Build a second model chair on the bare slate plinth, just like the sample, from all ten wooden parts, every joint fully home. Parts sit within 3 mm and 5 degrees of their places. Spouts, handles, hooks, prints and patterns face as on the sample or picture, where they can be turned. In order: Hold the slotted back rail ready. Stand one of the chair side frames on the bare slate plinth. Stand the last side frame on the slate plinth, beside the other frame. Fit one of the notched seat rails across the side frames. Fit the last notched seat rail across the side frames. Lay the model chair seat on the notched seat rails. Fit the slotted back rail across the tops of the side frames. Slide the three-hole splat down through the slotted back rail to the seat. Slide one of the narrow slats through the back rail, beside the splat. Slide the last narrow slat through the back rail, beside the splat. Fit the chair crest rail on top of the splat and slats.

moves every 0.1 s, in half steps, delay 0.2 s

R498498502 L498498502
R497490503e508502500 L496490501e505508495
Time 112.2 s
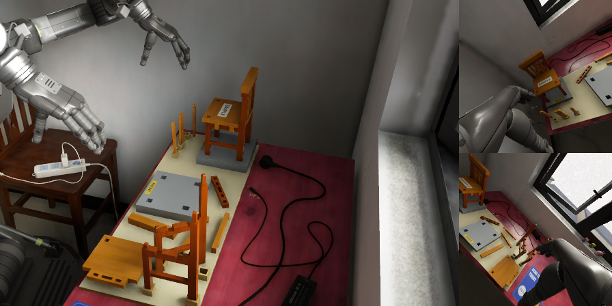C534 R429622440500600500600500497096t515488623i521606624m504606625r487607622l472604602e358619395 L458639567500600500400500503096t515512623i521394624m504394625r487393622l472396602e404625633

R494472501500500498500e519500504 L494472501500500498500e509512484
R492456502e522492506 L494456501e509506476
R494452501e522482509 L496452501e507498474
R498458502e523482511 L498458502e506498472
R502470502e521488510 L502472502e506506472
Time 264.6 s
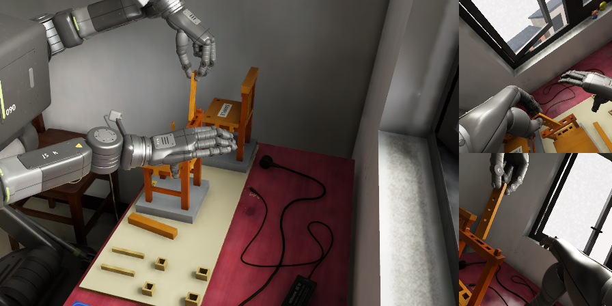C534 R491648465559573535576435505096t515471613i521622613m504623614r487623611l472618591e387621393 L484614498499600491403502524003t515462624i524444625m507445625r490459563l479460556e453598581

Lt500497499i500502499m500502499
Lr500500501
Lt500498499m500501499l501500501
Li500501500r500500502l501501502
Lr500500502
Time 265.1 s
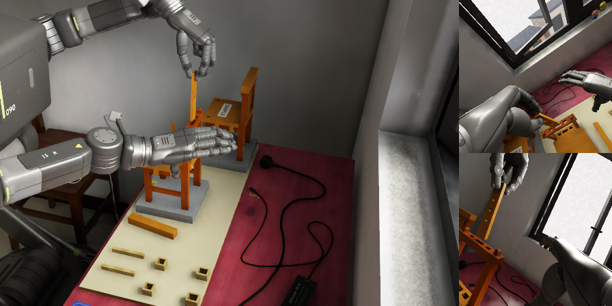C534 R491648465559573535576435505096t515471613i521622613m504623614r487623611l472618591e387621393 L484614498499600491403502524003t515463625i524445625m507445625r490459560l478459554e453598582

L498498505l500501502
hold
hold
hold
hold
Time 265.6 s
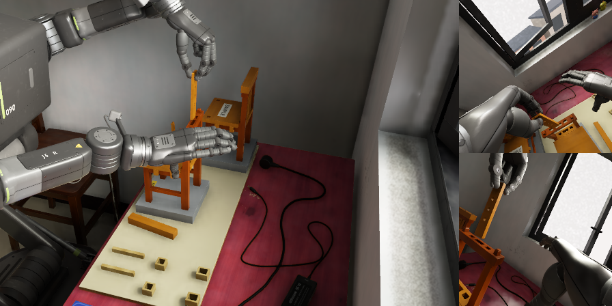C534 R491648465559573535576435505096t515471613i521622613m504623614r487623611l472618591e387621393 L484614499499600491403502524004t515463624i524444625m507445625r490459563l479461557e453598582

hold
hold
L498502496
L498504492501500502500
L499504494
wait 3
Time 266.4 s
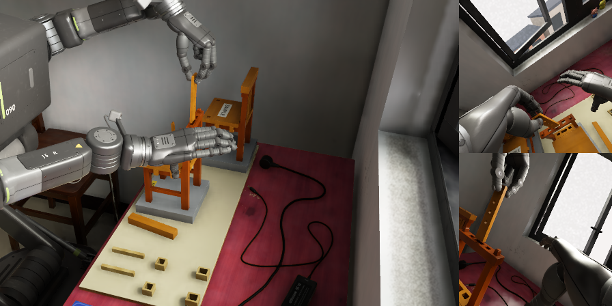C534 R491648465559573535576435505096t515471613i521622613m504623614r487623611l472618591e387621393 L484615497498600491403501524004t515463624i524444625m507445625r490459563l479461557e453598580

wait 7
L497502503
L496504502
L497506499502502499500
L497506499504502498500
hold
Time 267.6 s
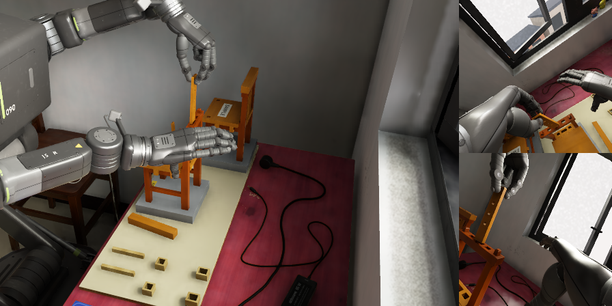C534 R491648465559573535576435505096t515471613i521622613m504623614r487623611l472618591e387621393 L484616497499600492403501524004t515463624i524444625m507445625r490459563l479461557e454599581

L498500501
Lt501497499
hold
Li499502499
Lt501495499l500499499
Lt501494499i499503499m499502500r499500499l500499498
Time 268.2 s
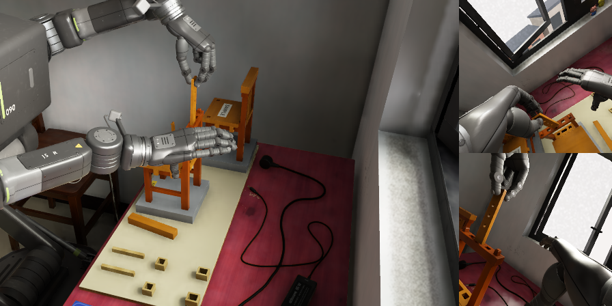C534 R491648465559573535576435505096t515471613i521622613m504623614r487623611l472618591e387621393 L484617497499600493403501525003t516463624i524445625m507445625r490459563l479460557e454599580

Lt501492498m499503499r499500497
Lt501494498l500499498
Lt501496499m500502499r500499498
Lt500497499l501500499
Lt500498499i500502499r500500501l501501501
Lm500501500
Li500501500r500501502l500501502
Lt500496499
L498498501t500494498i499503499m500502499
L496502495505502497500t500494499r500499499l501499499
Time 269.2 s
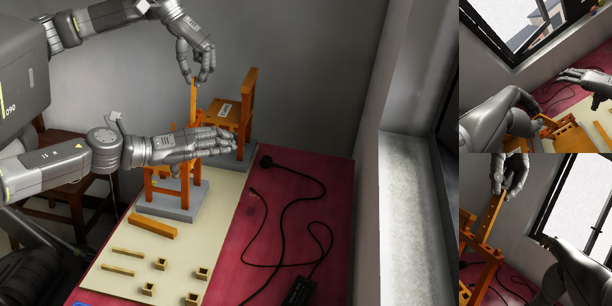C534 R491648465559573535576435505096t515471613i521622613m504623614r487623611l472618591e387621393 L484617497499600493403501525004t516463624i524444625m506445626r490459562l478460556e454599580

L494508492510502498500t500496499i499502499
L495512494508502498500
L499516498t500497499m500501499
L499516503t500498500m500501500r500501501l500501501e501504506
L497516503i500501500
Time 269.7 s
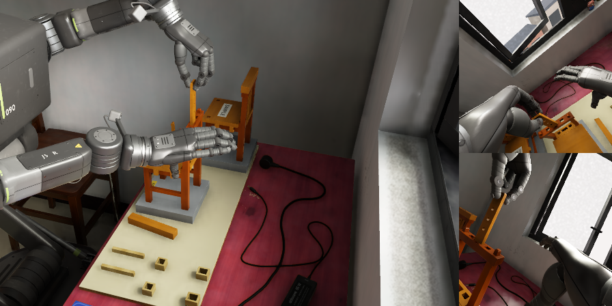C534 R491648465559573535576435505096t515471613i521622613m504623614r487623611l472618591e387621393 L483619496500600498404501527003t515462624i523444625m506445625r490458561l479460555e454598578

L497516503
L499516503r500500501
L499510503l500500501
Lr500500501
L498498501t500498499m500501499r500500501
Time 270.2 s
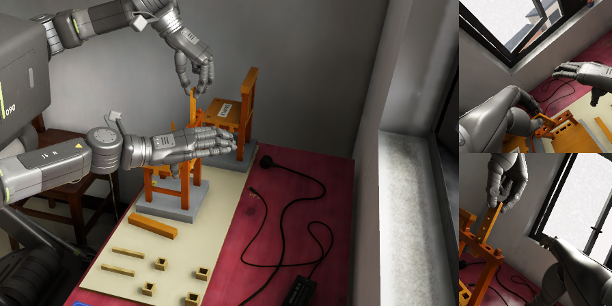C534 R491648465559573535576435505096t515471613i521622613m504623614r487623611l472618591e387621393 L483623496500600498404501527004t515463625i523444625m506445626r490459562l479461556e454600579

Ll501500501
Lr500500501
hold
hold
Lr500500501
Ll500500501
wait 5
L499512503
L500528504498500501500
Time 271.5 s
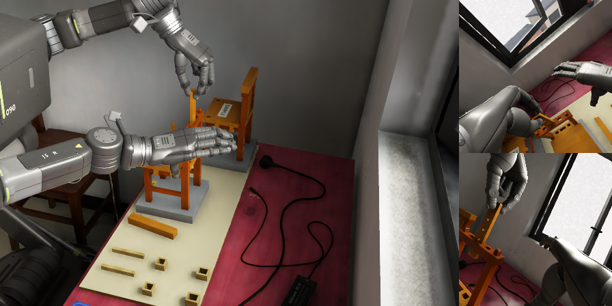C534 R491648465559573535576435505096t515471613i521622613m504623614r487623611l472618591e387621393 L483624496500600498404501527004t515463625i523444625m507444625r490459565l479461559e454600579

L500536504
L500536504
L499536503
L499534503
L497534503
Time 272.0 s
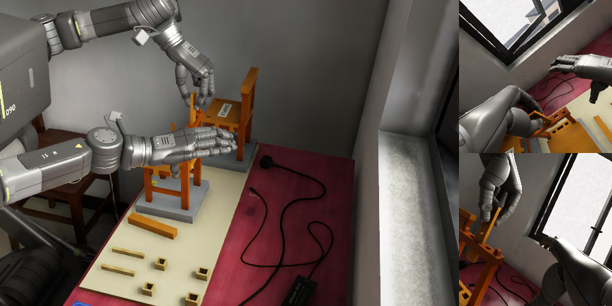C534 R491648465559573535576435505096t515471613i521622613m504623614r487623611l472618591e387621393 L483632496500600497404500527004t515463625i523444625m506445625r490459565l479461559e455605580

L496532502
L498520501
hold
hold
hold
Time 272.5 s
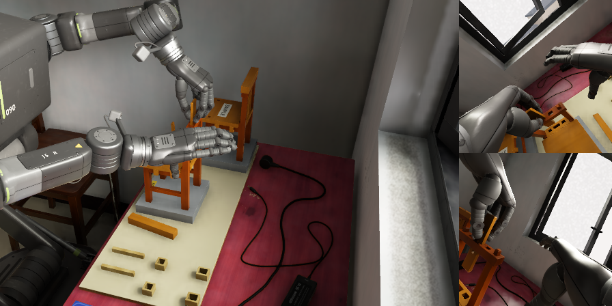C534 R491648465559573535576435505096t515471613i521622613m504623614r487623611l472618591e387621393 L483639496500600498404500527004t515463625i523444625m506445625r490459565l479461559e456609581

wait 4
Lt500499500i500501500
Lt500499500i500501500m500501500
Lt500501500i500499500m500499500
Lt500502500i500498500m500498500
Lt500503500i500497500m500497500
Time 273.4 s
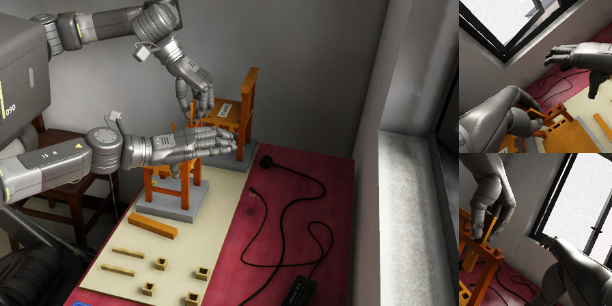C534 R491648465559573535576435505096t515471613i521622613m504623614r487623611l472618591e387621393 L483639496500600497404500527004t515464625i524444626m507445625r490459565l479461559e456609581

Lt500503500i500496500m500496500
Lm500496500
Lr500500501l500500501
Li500499500
hold
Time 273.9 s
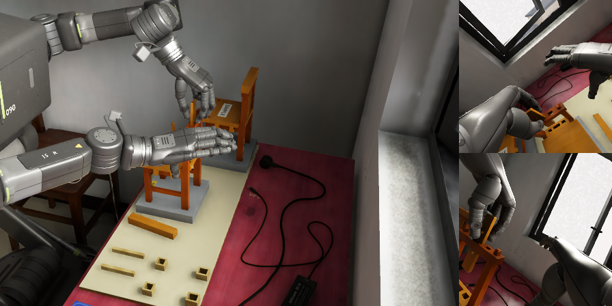C534 R491648465559573535576435505096t515471613i521622613m504623614r487623611l472618591e387621393 L483639496500600497404500527012t515467625i523440626m507440625r490459565l479461559e456609581

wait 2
L499488503
L497472503e497482497
L496458502e495474494
L498456501e495476494
L499466503
L499482503
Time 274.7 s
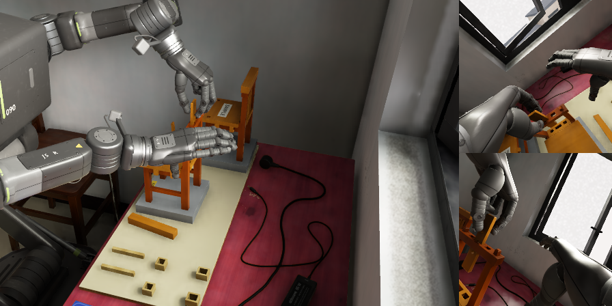C534 R491648465559573535576435505096t515471613i521622613m504623614r487623611l472618591e387620393 L483634496500600497404500527013t515467625i524439626m507439625r490459566l479461560e456606581

hold
hold
hold
hold
L500500504503496501500
L500500504507494501500
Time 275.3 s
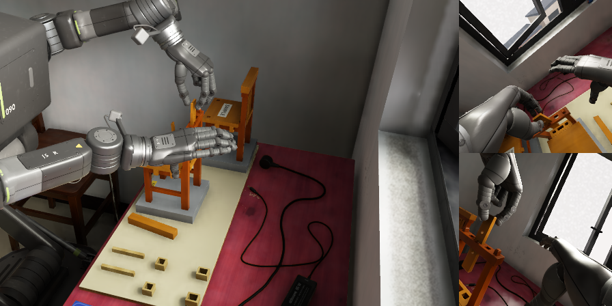C534 R491648465559573535576435505096t515471613i521622613m504623614r487623611l472618591e387620393 L483630496500600498404500527013t515467625i524439626m507439625r490459566l479461560e455604580

hold
L498498501502498499500
hold
hold
Lt500496500i500503500m500503500
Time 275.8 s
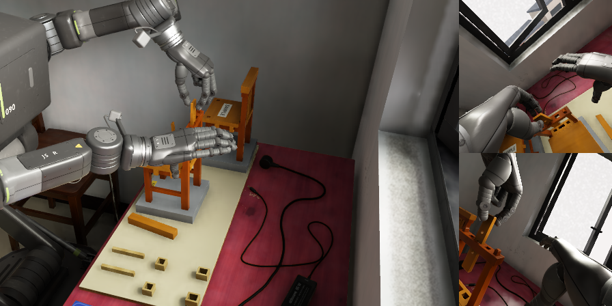C534 R491648465559573535576435505096t515471613i521622613m504623614r487623611l472618591e387620393 L484630496499600501403499523013t515467625i524439626m507439625r490459566l479461560e455603578

Lt500494500i500506500m500505500
Lt500494500m500505500
Lt500494500i500506500m500505500
Lt500499500i500502500m500505500
Lt500494498i499503499m500502499
Lt501485495i499506497m499505497r500500498l500500498
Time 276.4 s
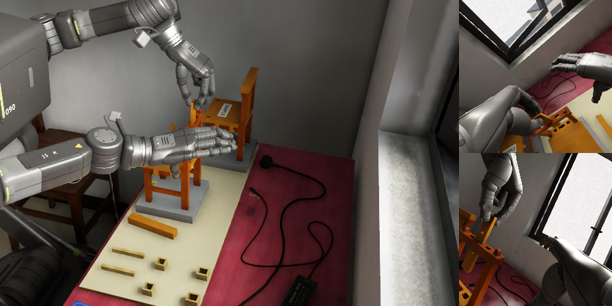C534 R491648465559573535576435505096t515471613i521622613m504623614r487623611l472618591e387620393 L484630496500600501403499523004t515463625i524444626m507444626r490459566l479461560e455603578

Lt502477491i498509496m499507495r500500497l501500497
Lt503476490i498511495m499509495
Lm499510495r500500497l501499497
Lr500500497
Li497512496l500500498
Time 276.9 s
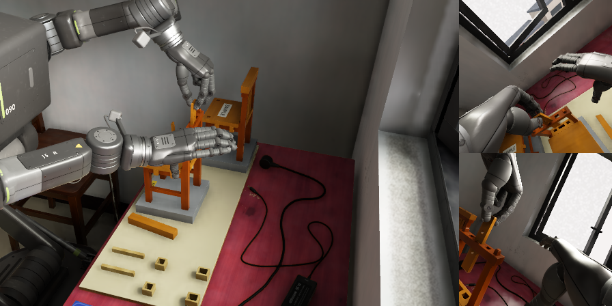C534 R491648465559573535576435505096t515471613i521622613m504623614r487623611l472618591e387620393 L484631496499600501403499523001t515460625i524445626m506445625r490459563l479461557e455603578

Lr500500497l500500498
hold
Li497512495r500499497l500499498
hold
hold
L497504503499498498500r499499498l500499498
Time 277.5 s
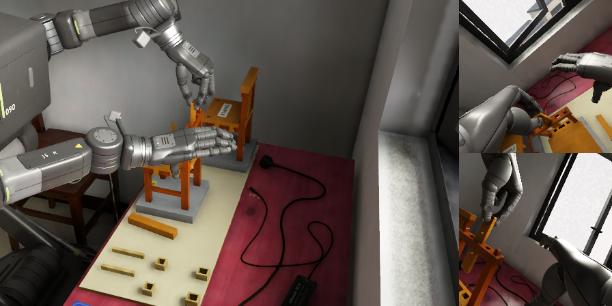C534 R491648465559573535576435505096t515471613i521622613m504623614r487623611l472618591e387620393 L484630496499600501403499523000t515460625i524446626m506445625r490459558l479460553e455603578

L495510504497498497500
L497514503497498497500
L499516503499498498500
L499516503
L499516503
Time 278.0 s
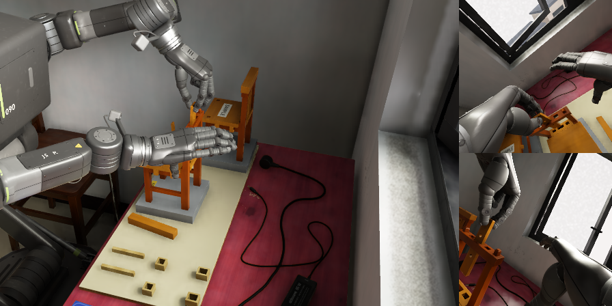C534 R491648465559573535576435505096t515471613i521622613m504623614r487623611l472618591e387620393 L483632496501600499403501522000t515460625i524446626m506445625r490458556l478458551e455604579

L499516503
L497514503
hold
L499502503
hold
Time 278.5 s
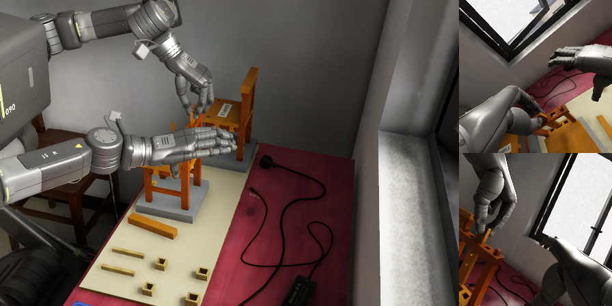C534 R491648465559573535576435505096t515471613i521622613m504623614r487623611l472618591e387620393 L483637496501600499402501522000t515460625i524446626m506445625r490458556l478458551e456607580

L499498503
hold
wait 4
L497500503499500498500
L497504503499498494500
L497508503499496494500
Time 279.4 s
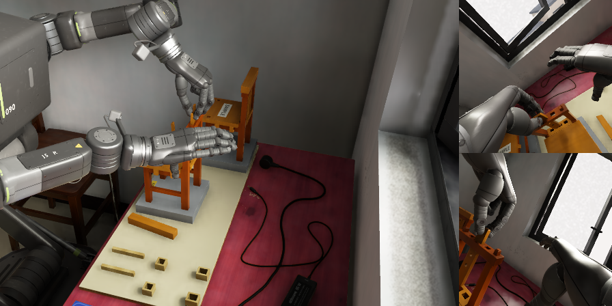C534 R491648465559573535576435505096t515471613i521622613m504623614r487623611l472618591e387620393 L483637496501600499402501522000t515460625i524446626m506445625r490458556l478458551e456607580

L496508502497496495500
hold
hold
hold
hold
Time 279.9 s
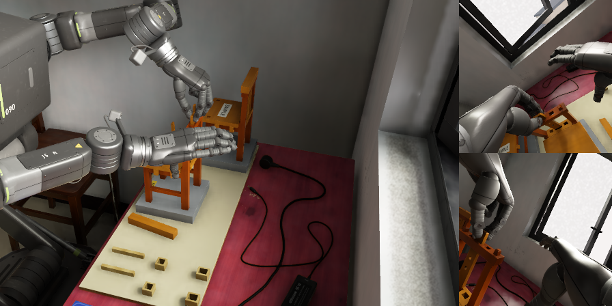C534 R491648465559573535576435505096t515471613i521622613m504623614r487623611l472618591e387620393 L483639496506600498402506519000t515460625i524446626m506445625r490458556l478458551e456608580

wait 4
L499502503
L499504503501500502500i497513495r500499500
hold
hold
L499498503
hold
hold
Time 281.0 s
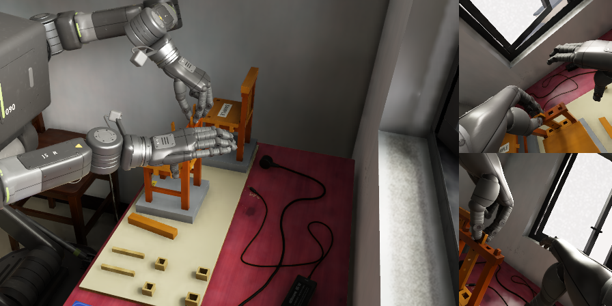C534 R491648465559573535576435505096t515471613i521622613m504623614r487623611l472618591e387620393 L483640496505600499402505520000t515461625i525446626m506445625r490457556l478458551e456608580

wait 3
L499498503501498502500
L499498503499498503500
hold
hold
L499498503
Lt504478491i496513494
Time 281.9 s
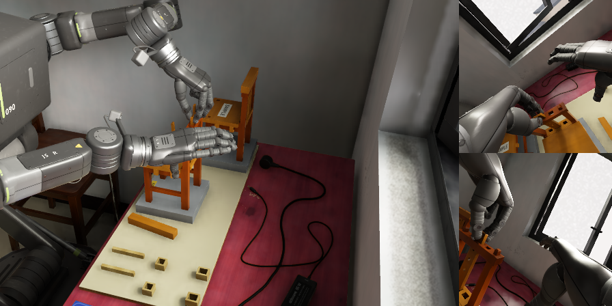C534 R491648465559573535576435505096t515471613i521622613m504623614r487623611l472618591e387620393 L483640497503600498402504519000t515461625i525446626m506445625r490457556l478458551e456608580

hold
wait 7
L499502503
L499506503
L499506503
hold
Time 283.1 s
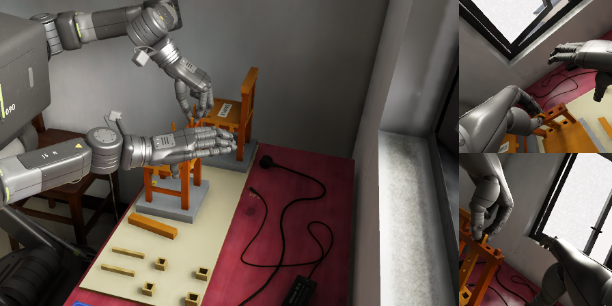C534 R491648465559573535576435505096t515471613i521622613m504623614r487623611l472618591e387620393 L483640497503600498402504519000t515461625i524446626m506445625r490457556l478458551e456608580

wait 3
L499506503
L496510502
hold
L499510503
hold
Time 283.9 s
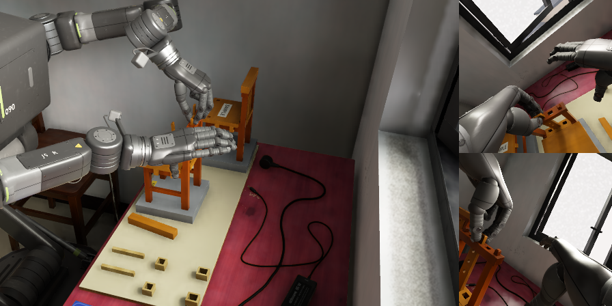C534 R491648465559573535576435505096t515471613i521622613m504623614r487623611l472618591e387620393 L483641496504600498402505518000t515461625i524446625m506445625r490457556l478458551e456609580

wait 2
L497504503t502488496i498506497m500505498
L497498503t500499500i500501500m500501500
Lt500501500i500499500m500499500
Lt500502500i500499500m500498500
Lt500502500i500498500m500497500
Lt500502500i500497500m500497500
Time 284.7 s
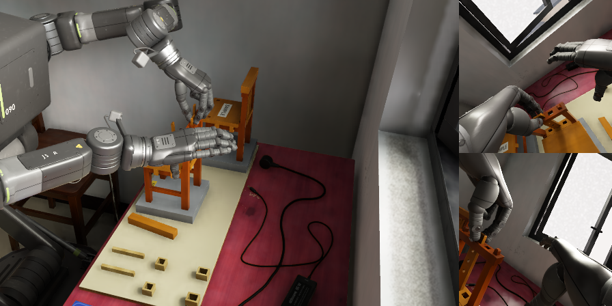C534 R491648465559573535576435505096t515471613i521622613m504623614r487623611l472618591e387621393 L483641497504600498402504519003t514463625i524445626m506445625r490457556l478458551e456609580

Lt500508499i500492499m500491500r500500503l500501503
Lm500490500r500501504
Lt501505499i500495500m500493500r500503505l501502506
L498496501m500500501r500502505l500501504
Lm500502500r500500504l500500503
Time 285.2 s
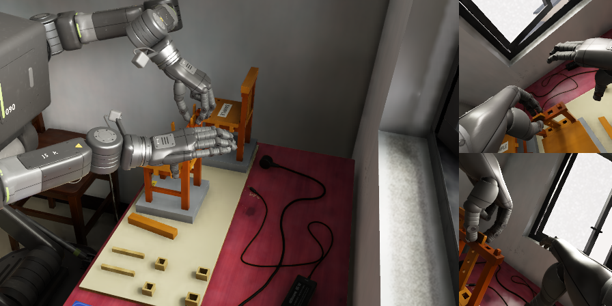C534 R491648465559573535576435505096t515471613i521622613m504623614r487623611l472618591e387620393 L483641497503600498402504519017t514469624i524438625m506436625r490458558l478459553e456609580

L498486501r500499503l500500502
L499478503m500501500r500500502e497482497
L499474503r500500502l501500501
L497476503l501500501
L496484502r500500501
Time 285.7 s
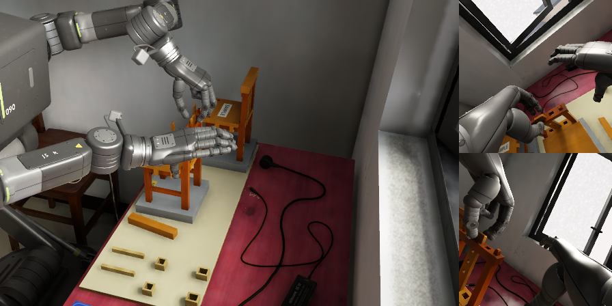C534 R491648465559573535576435505096t515471613i521622613m504623614r487623611l472618591e387620393 L483639497504600498402504519020t515471624i524437625m506436625r490459564l478460558e456607580

L498492501
Ll500501501
L499498503
hold
hold
